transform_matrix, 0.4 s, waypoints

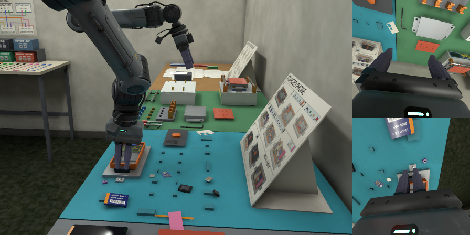R 110 -278 57, -11 1 -99, -99 -7 11, 14. L 276 248 256, 34 0 -94, 0 100 0, 94. Base. Camera 313 -1079 458, -6 95 -31, 100 7 1
right matrix: 0.067 -0.992 -0.109 0.110 -0.998 -0.068 0.006 -0.278 -0.013 0.108 -0.994 0.057; gripper: 0.014
left matrix: -0.939 0.003 0.344 0.276 0.003 1.000 -0.001 0.248 -0.344 0.000 -0.939 0.256; gripper: 0.094
base: 0.000 0.000 0.000

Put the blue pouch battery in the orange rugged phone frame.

right matrix: 0.109 -0.980 -0.168 0.119 -0.994 -0.112 0.006 -0.368 -0.025 0.166 -0.986 0.056
left matrix: -0.939 0.003 0.344 0.276 0.003 1.000 -0.002 0.248 -0.344 -0.001 -0.939 0.256
